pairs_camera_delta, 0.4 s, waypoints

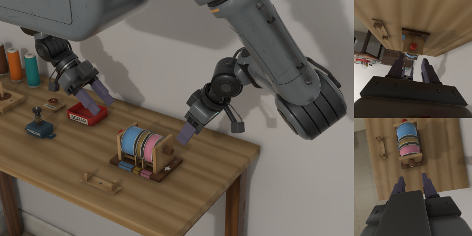R 31 37 1435, -40 60 69, 55 -44 71, 47. L -200 -35 1569, 65 76 -4, 55 -44 71, 47. Base. Camera 909, -2 -86 -51

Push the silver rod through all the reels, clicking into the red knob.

R: position x=+2 y=-2 z=-2 rotation rx=-0.1 ry=-0.1 rz=+0.0 | L: position x=-1 y=-3 z=+0 rotation rx=-0.1 ry=+0.1 rz=+0.0
